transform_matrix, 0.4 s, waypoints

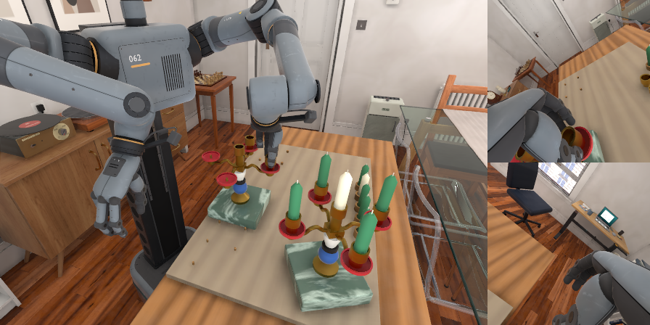R 418 -301 179, 0 0 -100, 37 -93 0, 49, tips 16 14 123, 27 80 125, 6 80 124, -13 40 67. L 526 45 216, 1 0 -100, 60 -80 1, 33, tips 16 -22 124, 26 -71 125, 6 -71 124, -13 -40 66. Base. Camera 869 -441 567, -57 63 -53, 75 67 -1
right matrix: 0.929 0.369 -0.004 0.418 0.369 -0.929 0.002 -0.301 -0.003 -0.003 -1.000 0.179; gripper: 0.049; thumb: 0.016 0.014 0.123; index: 0.027 0.080 0.125; middle: 0.006 0.080 0.124; ring: -0.013 0.040 0.067
left matrix: 0.803 0.597 0.010 0.526 0.597 -0.803 0.000 0.045 0.008 0.006 -1.000 0.216; gripper: 0.033; thumb: 0.016 -0.022 0.124; index: 0.026 -0.071 0.125; middle: 0.006 -0.071 0.124; ring: -0.013 -0.040 0.066
base: 0.000 0.000 0.000

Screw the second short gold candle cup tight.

right matrix: 0.929 0.369 -0.005 0.418 0.369 -0.929 0.002 -0.300 -0.004 -0.003 -1.000 0.179; thumb: 0.017 0.014 0.123; middle: 0.006 0.079 0.125
left matrix: 0.087 0.996 0.013 0.526 0.996 -0.087 -0.003 0.046 -0.002 0.013 -1.000 0.214; thumb: 0.017 -0.022 0.124
